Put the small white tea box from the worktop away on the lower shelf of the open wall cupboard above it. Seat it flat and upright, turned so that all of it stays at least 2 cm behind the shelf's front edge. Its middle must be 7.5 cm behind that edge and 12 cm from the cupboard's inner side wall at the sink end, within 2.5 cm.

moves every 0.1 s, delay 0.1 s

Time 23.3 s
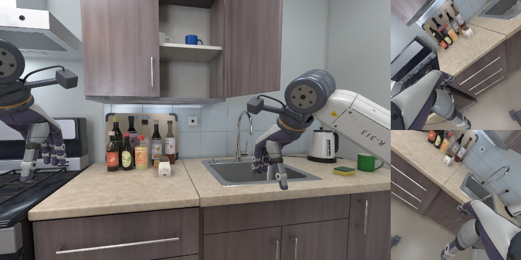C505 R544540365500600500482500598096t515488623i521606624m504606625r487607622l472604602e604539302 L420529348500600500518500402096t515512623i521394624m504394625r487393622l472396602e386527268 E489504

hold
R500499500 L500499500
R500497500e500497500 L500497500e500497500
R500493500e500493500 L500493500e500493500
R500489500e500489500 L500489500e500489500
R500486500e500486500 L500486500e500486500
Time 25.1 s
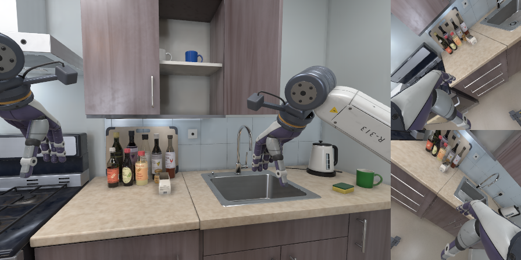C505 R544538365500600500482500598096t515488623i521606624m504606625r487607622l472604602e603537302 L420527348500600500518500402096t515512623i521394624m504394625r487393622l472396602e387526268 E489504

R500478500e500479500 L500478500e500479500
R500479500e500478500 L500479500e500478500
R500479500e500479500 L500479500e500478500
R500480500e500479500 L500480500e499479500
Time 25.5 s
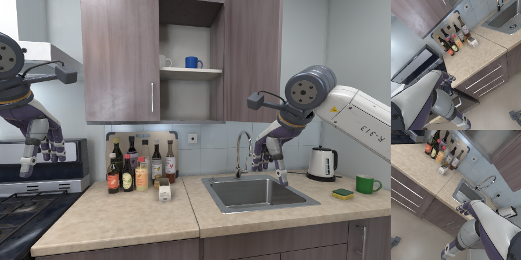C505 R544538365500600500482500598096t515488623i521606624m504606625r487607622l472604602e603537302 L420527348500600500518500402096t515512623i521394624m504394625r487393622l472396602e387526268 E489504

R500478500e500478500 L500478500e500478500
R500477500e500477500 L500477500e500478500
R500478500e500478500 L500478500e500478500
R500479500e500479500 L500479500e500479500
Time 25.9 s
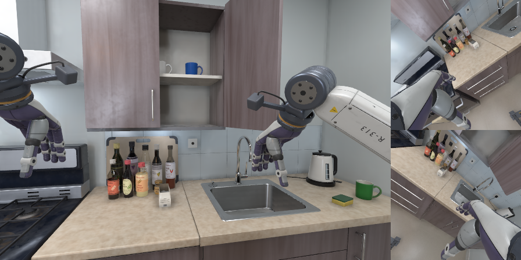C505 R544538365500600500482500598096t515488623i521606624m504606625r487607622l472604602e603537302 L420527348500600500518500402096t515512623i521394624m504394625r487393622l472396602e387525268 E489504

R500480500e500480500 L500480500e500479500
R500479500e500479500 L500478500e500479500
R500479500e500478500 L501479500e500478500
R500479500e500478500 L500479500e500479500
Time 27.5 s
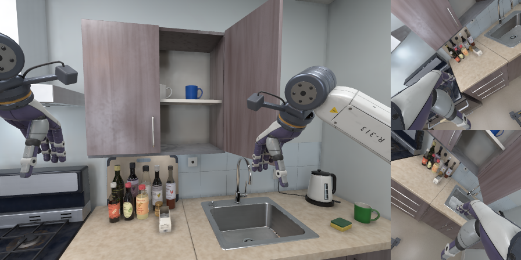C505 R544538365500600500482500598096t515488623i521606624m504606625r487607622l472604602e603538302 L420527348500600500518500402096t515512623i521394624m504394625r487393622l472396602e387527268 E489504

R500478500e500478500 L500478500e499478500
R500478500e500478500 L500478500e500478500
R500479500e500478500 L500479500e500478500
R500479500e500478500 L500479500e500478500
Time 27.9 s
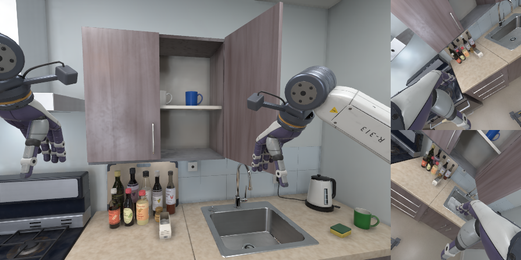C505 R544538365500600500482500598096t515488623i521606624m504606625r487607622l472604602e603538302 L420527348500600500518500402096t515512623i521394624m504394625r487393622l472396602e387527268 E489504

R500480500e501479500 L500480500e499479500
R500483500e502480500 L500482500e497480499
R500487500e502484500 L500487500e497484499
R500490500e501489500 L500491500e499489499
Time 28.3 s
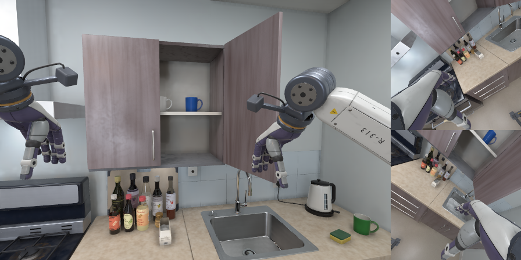C505 R544539365500600500482500598096t515488623i521606624m504606625r487607622l472604602e603539302 L420528348500600500518500402096t515512623i521394624m504394625r487393622l472396602e386527268 E489504

R500493500e500494500 L500494500e500494500
hold
hold
hold
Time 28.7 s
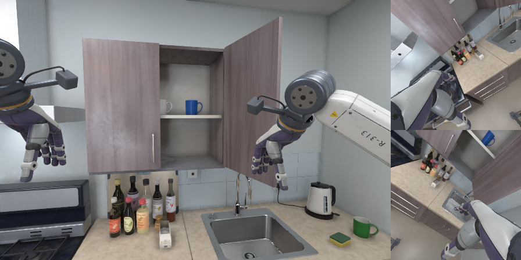C505 R544540365500600500482500598096t515488623i521606624m504606625r487607622l472604602e604539302 L420529348500600500518500402096t515512623i521394624m504394625r487393622l472396602e386528268 E489504

hold
L500499500
B502500505
B507500513
B512500523
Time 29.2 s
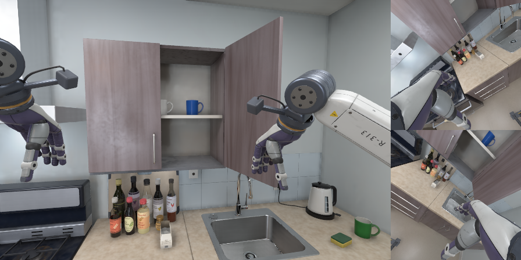C505 R544540365500600500482500598096t515488623i521606624m504606625r487607622l472604602e603539302 L420529348500600500518500402096t515512623i521394624m504394625r487393622l472396602e386528268 E489504

B517500533
B522499543
B528498551
B532497559
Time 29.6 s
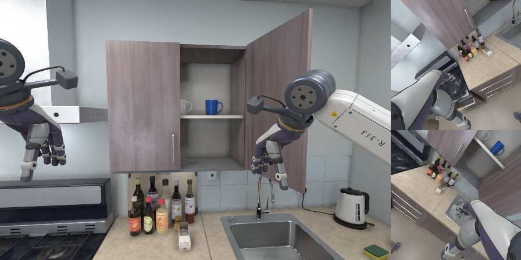C505 R544540365500600500482500598096t515488623i521606624m504606625r487607622l472604602e605539299 L420529348500600500518500402096t515512623i521394624m504394625r487393622l472396602e387528269 E489504

B536495565
B539493572
B543490577
B544487581
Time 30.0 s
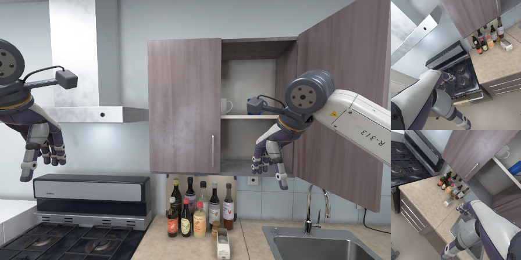C505 R544540365500600500482500598096t515488623i521606624m504606625r487607622l472604602e605539297 L420529348500600500518500402096t515512623i521394624m504394625r487393622l472396602e387528269 E489504

B546484584
B546481586
B545478585
B543476585
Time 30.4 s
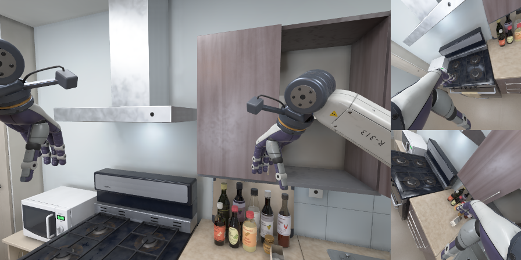C505 R544540365500600500482500598096t515488623i521606624m504606625r487607622l472604602e604539302 L420529348500600500518500402096t515512623i521394624m504394625r487393622l472396602e386528267 E489504

B540474583
B537472581
B532472575
B528473571
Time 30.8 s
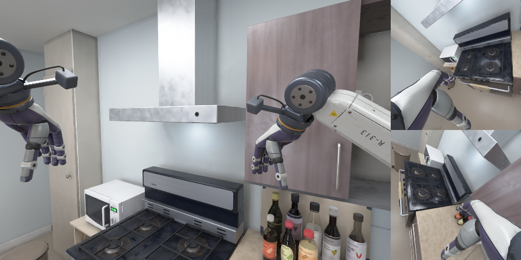C505 R544540365500600499482501598096t515488623i521606624m504606625r487607622l472604602e605539297 L420529348500600500518500402096t515512623i521394624m504394625r487393622l472396602e386528269 E489504

B524475565
B521477558
B516479549
B512482540
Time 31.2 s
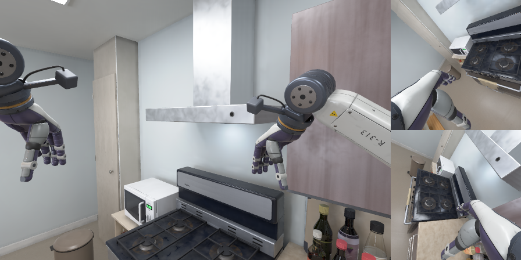C505 R544540365500600500482500598096t515488623i521606624m504606625r487607622l472604602e604539299 L420529348500600500518500402096t515512623i521394624m504394625r487393622l472396602e386528269 E489504

B509487531
B506491521
B503495511
hold
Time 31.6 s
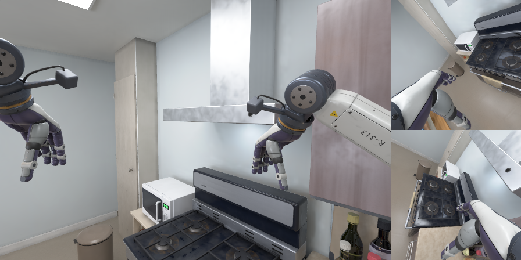C505 R544540365500600500482500598096t515488623i521606624m504606625r487607622l472604602e603539302 L420529348500600500518500402096t515512623i521394624m504394625r487393622l472396602e385528267 E489504

hold
hold
hold
hold
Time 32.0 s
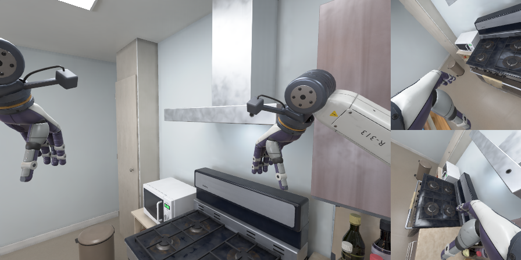C505 R544540365500600500482500598096t515488623i521606624m504606625r487607622l472604602e604539302 L420529348500600500518500402096t515512623i521394624m504394625r487393622l472396602e386528268 E489504

hold
hold
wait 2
E497501
E482507
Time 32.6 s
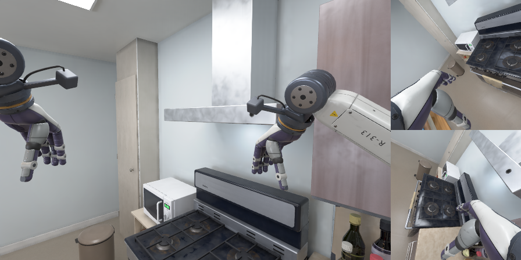C505 R544540365500600500482500598096t515488623i521606624m504606625r487607622l472604602e604539302 L420529348500600500518500402096t515512623i521394624m504394625r487393622l472396602e386528268 E489504

E455517
E421530
E389542
E364551
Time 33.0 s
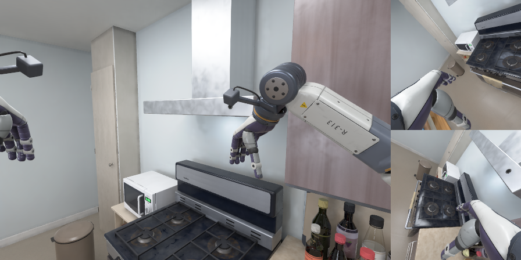C507 R530539368500600500473500596096t515488623i521606624m504606625r487607622l472604602e596539312 L409528340500600500528500404096t515512623i521394624m504394625r487393622l472396602e382527257 E484506

E350556
E349557
E360553
E383544
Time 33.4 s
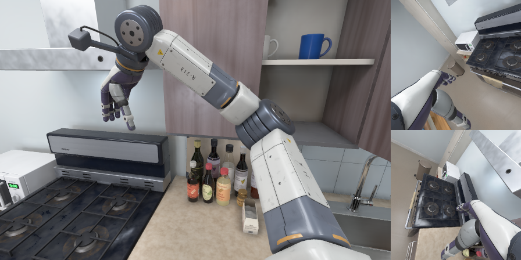C519 R451534363500600500426500567096t515488623i521606624m504606625r487607622l472604602e536534350 L362523275500600500574500433096t515512623i521394624m504394625r487393622l472396602e384522190 E452518

E414532
hold
hold
hold
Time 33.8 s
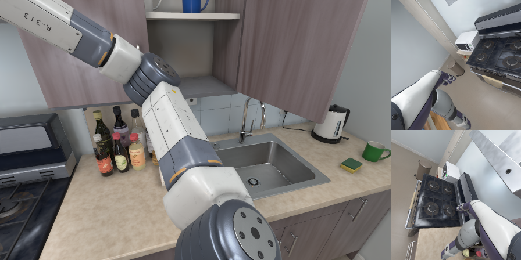C530 R391529324500600500403500523096t515488623i521606624m504606625r487607622l472604602e472529353 L355518204500600500597500477096t515512623i521394624m504394625r487393622l472396602e415517140 E423529

hold
hold
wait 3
R499502500498501500500
R498507500495502499500
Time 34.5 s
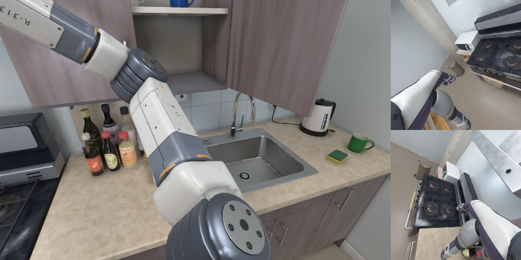C530 R388529321500600500402500521096t515488623i521606624m504606625r487607622l472604602e469529352 L356518200500600500598500480096t515512623i521394624m504394625r487393622l472396602e418517138 E422530

R496513501491504498500
R495519501487506497500
R493525502482509496500
R493529502477512494500e504517508
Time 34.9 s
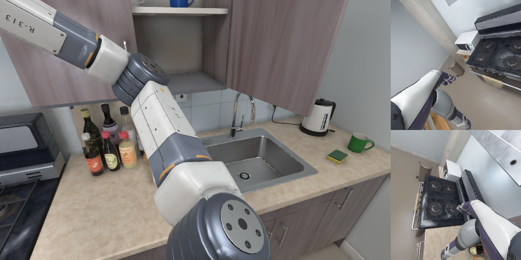C530 R387534320502599489403505525096t515488623i521606624m504606625r487607622l472604602e468532354 L356518200500600500598500480096t515512623i521394624m504394625r487393622l472396602e418517138 E422530

R492533502473515493500e507520510
R492536503470518491500e509523511
R492539505467522489500e508526511
R492541508464525487500e511527511
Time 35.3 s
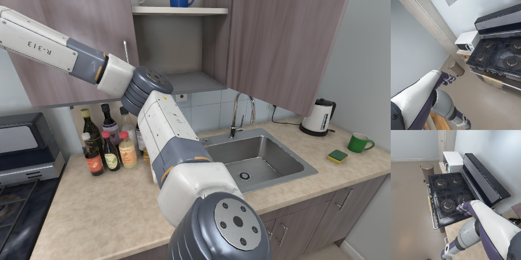C530 R384544319505591458410522537096t515488623i521606624m504606625r487607622l472604602e471540357 L356518200500600500598500480096t515512623i521394624m504394625r487393622l472396602e418517138 E422530

R493542511461529484500
R493543517459533481500
R495543522458536479500
R496544529456540476500
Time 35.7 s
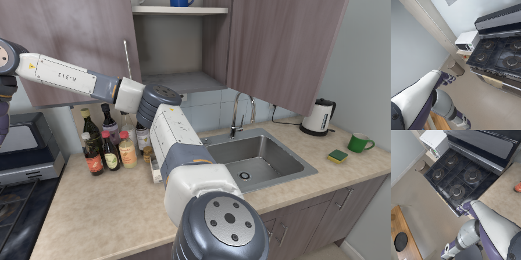C530 R380561322494552415439566544096t515488623i521606624m504606625r487607622l472604602e476551362 L356518200500600500598500480096t515512623i521394624m504394625r487393622l472396602e418517138 E422530

R498546536456542473500
R501548544455544471500
R505551551455545470500
R511553558455547468500
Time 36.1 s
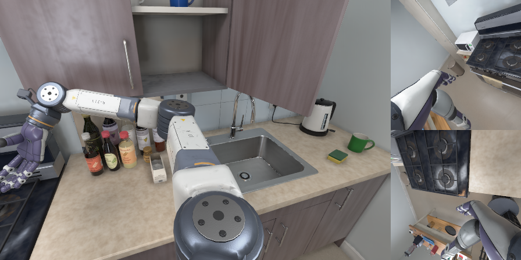C530 R378578336451505413489599512096t515488623i521606624m504606625r487607622l472604602e487561366 L356518200500600500598500480096t515512623i521394624m504394625r487393622l472396602e418517138 E422530

R518555563455548468500
R526555567456548469500
R534555569457548471500
R541553569459547473500
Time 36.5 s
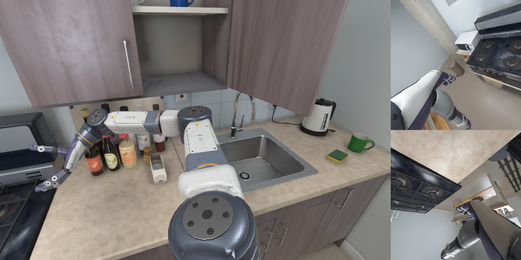C530 R381597359410495457517587454096t515488623i521606624m504606625r487607622l472604602e501566367 L356518200500600500598500480096t515512623i521394624m504394625r487393622l472396602e418517138 E422530

R548549566461546475500
R553545564463546478500
R557540561465545481500
R559534556468543484500
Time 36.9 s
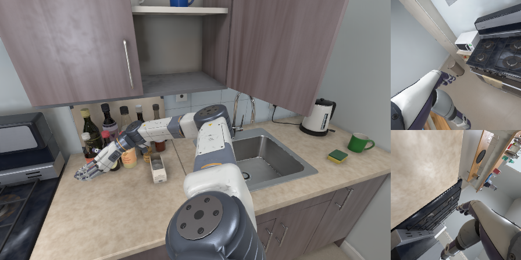C530 R401621393407529524488537408096t515488623i521606624m504606625r487607622l472604602e513565367 L356518200500600500598500480096t515512623i521394624m504394625r487393622l472396602e418517138 E422530

R559528552471542486500
R556521545475538490500e516485497 Le500500499
R553515540478535492500
R551512536481533493500
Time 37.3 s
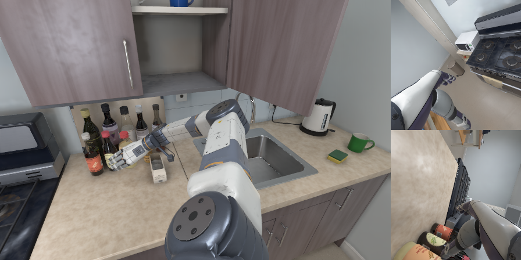C530 R426634415439561550440506420096t515488623i521606624m504606625r487607622l472604602e521561366 L356518200500600500598500480096t515512623i521394624m504394625r487393622l472396602e418517138 E422530

R546507531484530495500
R536504523488524497500
R530502519491520498500
R522502513494514499500
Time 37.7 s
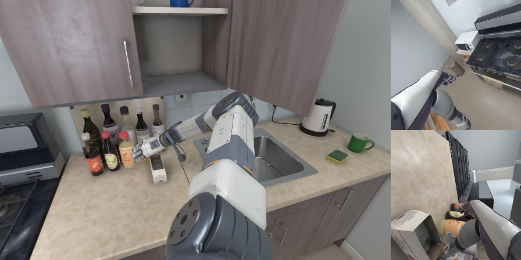C530 R444639427464576554415497448096t515488623i521606624m504606625r487607622l472604602e525556365 L356518200500600500598500480096t515512623i521394624m504394625r487393622l472396602e418517138 E422530

R514501509497509499500
R506500504
R501500501499501500500
hold
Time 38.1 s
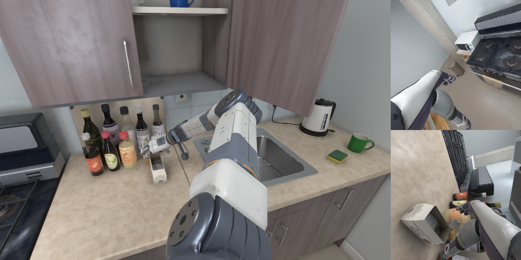C530 R452639432475581554407494465096t515488623i521606624m504606625r487607622l472604602e527554364 L356518200500600500598500480096t515512623i521394624m504394625r487393622l472396602e418517138 E422530

R500500500500500500500
hold
R500501500t500505501i500495501m500495500r500495500l500497502
R499509500
R498519501i500494501m500495500r500495500l500497502
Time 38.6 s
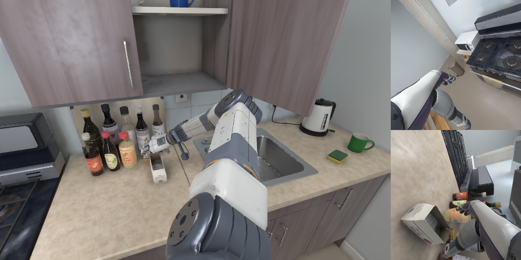C530 R452640432475581553407494465096t515490624i521603625m504604625r488604622l472603603e527554364 L356518200500600500598500480096t515512623i521394624m504394625r487393622l472396602e418517138 E422530

R498529502t500502500i500499500m500499500r500496500l500497502
R498534503t500510502i500495501m500498500
R499532502501500499500t500502500i500499500m500497500
R500526501t500508501i500496500
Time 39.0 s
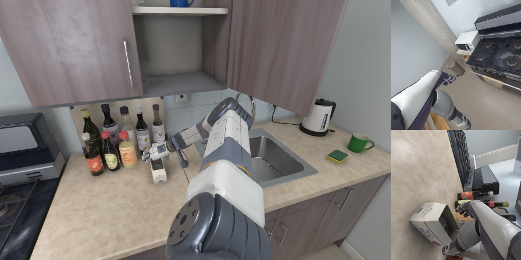C530 R452651433475581553407494465087t515497625i521598626m504601625r488599622l472599605e522560366 L356518200500600500598500480096t515512623i521394624m504394625r487393622l472396602e418517138 E422530

R500518500t500497499i500502499m500499500
R500513499i500501500
R500506499i500502500
hold
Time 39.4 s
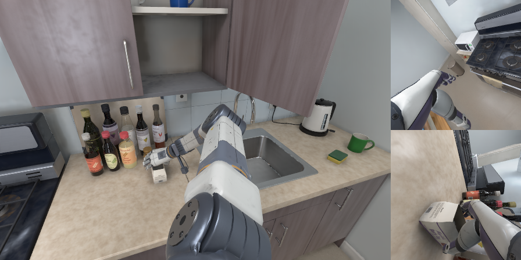C530 R452658433475580554407495465087t515497624i521598625m504599625r488599622l472599605e518566366 L356518200500600500598500480096t515512623i521394624m504394625r487393622l472396602e418517138 E422530

hold
hold
Rt500506500i500496500m500495500r500495500l500498501
hold
Ri500496500m500495500r500495500l500498501
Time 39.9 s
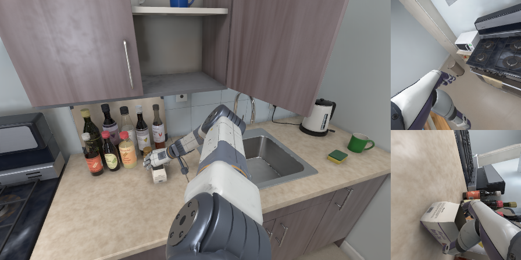C530 R452659433475580554407495465083t515498624i521596626m504596625r488596622l472598605e518566366 L356518200500600500598500480096t515512623i521394624m504394625r487393622l472396602e418517138 E422530

Rt500505500i500496500m500495500r500495500l500497501
Rt500505500i500496500m500495500r500495500l500497501
Rt500505500i500496500m500495500r500495500
Rt500505500i500496500m500495500r500495500l500493502
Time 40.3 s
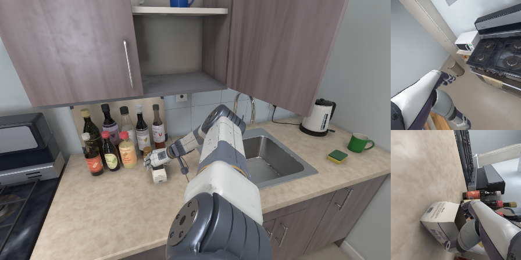C530 R452659433475580554407495465071t515505624i521591626m504590625r488590622l472595607e518566366 L356518200500600500598500480096t515512623i521394624m504394625r487393622l472396602e418517138 E422530

Rt500505500i500496500m500495500r500495500l500488502
Rt499500500i500496500m500495500r500495500
Rt500499500i500496500m500495500r500495500l500493501
Ri500501500m500495500r500495500l500494500
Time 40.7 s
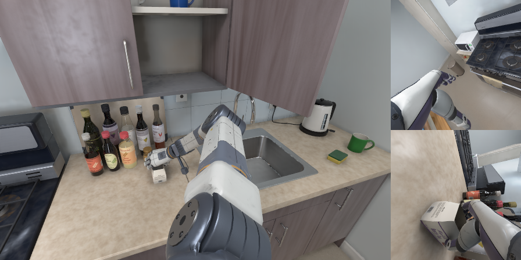C530 R452659433475580554407495465063t515508624i521587626m504585625r488585622l472584609e518566366 L356518200500600500598500480096t515512623i521394624m504394625r487393622l472396602e418517138 E422530

Rm500495500r500495500l500494500
Rt500504500i500499500m500499500r500499500l501500500
Rt500514500i500493500m500499500r500499500l500503500
Rt501523498i500488499m500497499r500498500
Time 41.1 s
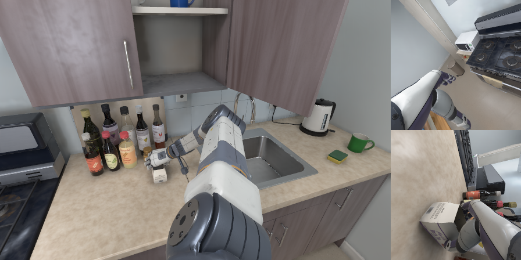C530 R452659433475580554407495465063t515506624i521586626m504582625r488582622l473579609e518566366 L356518200500600500598500480096t515512623i521394624m504394625r487393622l472396602e418517138 E422530

Rt501524498i500489499m500495499
Rt501523497i500488499m500492498l500498500
Rt501523497r500496499
R500500500m500492499
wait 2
R500498500 L500498500
R500492500e500492500 L500492500e500491500
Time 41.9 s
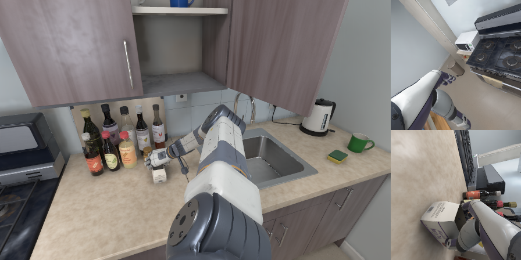C530 R452659433476580554407495465059t515509624i521584625m504582625r487582621l473579609e518566366 L356518200500600500598500480096t515512623i521394624m504394625r487393622l472396602e418517138 E422530

R500482500e500483500 L500483500e500482500
R500474500e501476500 L500475500e500476501
R500471500e503474500 L501472499e500475503
R500473500t499523497i499488499e502476500 L501474499e500477502
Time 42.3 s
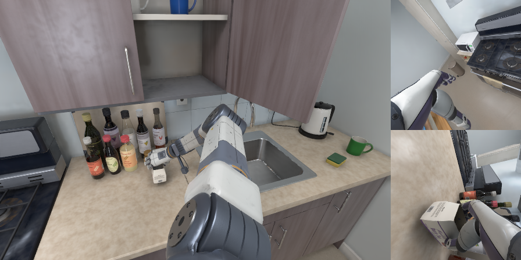C530 R452658432475581554407495465059t516509624i521584625m504582625r487582621l473579609e519566366 L356518200500600500598500480096t515512623i521394624m504394625r487393622l472396602e418517138 E422530

R500478500e500478500 L500479500e500479500
R500481499e499479500 L499481500e500479499
R500485499e497483500 L499486500e500481496
L500493499
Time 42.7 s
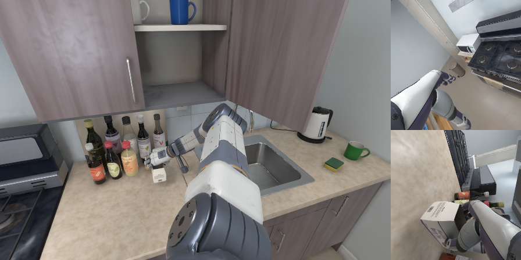C530 R452657433476581554407495465059t516509624i520584625m504582625r487582621l473579609e519565366 L356517200500600500598500480096t515512623i521394624m504394625r487393622l472396602e418516138 E422530

hold
hold
Rt498523497i500488499
hold
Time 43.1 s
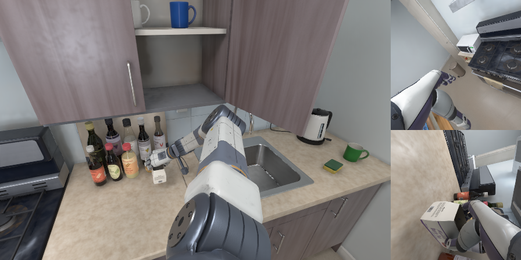C530 R452659432475581554407495465059t516509624i520584625m504582625r487582621l473579609e518566366 L356518200500600500598500480096t515512623i521394624m504394625r487393622l472396602e418517138 E422530

hold
R504493498500502501500
R510485493500504500500
R519473487500507500500
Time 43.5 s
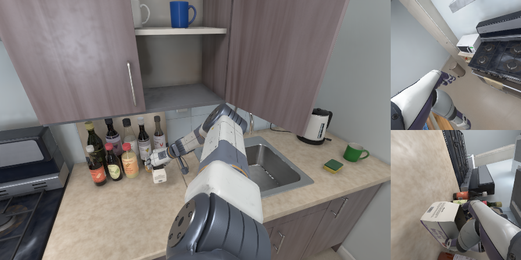C530 R453657432476580554406495466058t515509624i521584625m504582625r487582621l473579609e519565366 L356518200500600500598500480096t515512623i521394624m504394625r487393622l472396602e418517137 E422530

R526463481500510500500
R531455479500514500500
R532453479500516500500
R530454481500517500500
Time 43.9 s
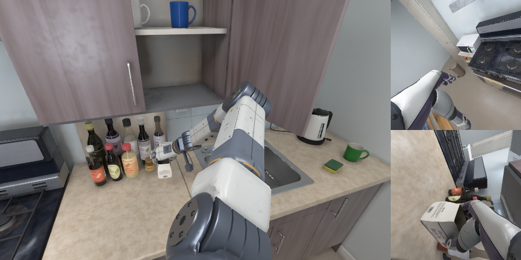C530 R462644426484580557402495479058t515509624i521584625m504582625r487582621l473579609e531548362 L356518200500600500598500480096t515512623i521394624m504394625r487393622l472396602e418517137 E422530

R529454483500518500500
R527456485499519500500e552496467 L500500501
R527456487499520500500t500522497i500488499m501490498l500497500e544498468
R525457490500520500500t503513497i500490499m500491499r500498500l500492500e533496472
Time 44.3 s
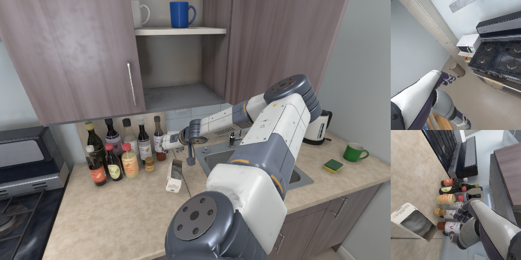C530 R476624419501580559400495508030t514529622i520573624m504575624r488579621l473579609e553541350 L356518200500600500598500480096t515512623i521394624m504394625r487393622l472396602e418517138 E422530

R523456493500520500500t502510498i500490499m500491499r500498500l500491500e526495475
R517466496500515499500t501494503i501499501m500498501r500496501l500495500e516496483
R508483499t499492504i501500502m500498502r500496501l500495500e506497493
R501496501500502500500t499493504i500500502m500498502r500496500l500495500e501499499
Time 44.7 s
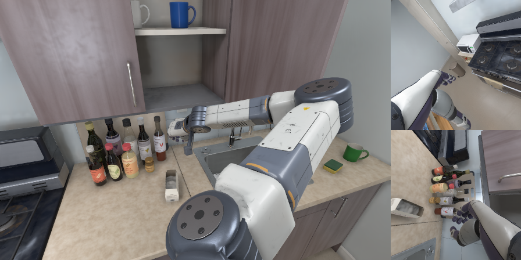C530 R485608416515580558405495531017t516534622i521566624m504567624r488576621l473571609e564540340 L356518200500600500598500480096t515512623i521394624m504394625r487393622l472396602e418517138 E422530

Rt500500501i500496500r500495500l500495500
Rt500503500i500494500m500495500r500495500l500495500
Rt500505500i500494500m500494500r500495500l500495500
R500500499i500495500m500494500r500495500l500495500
